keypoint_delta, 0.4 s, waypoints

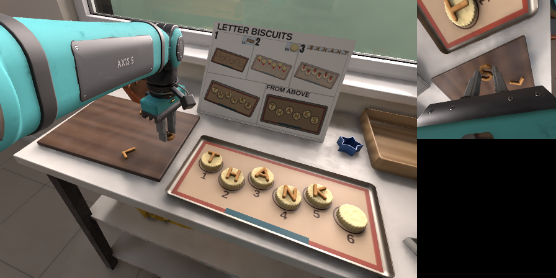R -92 381 463, 0 100 0, -51 0 -86, 27. Camera 448, 3 65 76, 100 -4 0

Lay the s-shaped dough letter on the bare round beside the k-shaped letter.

R636474436511500484489500516
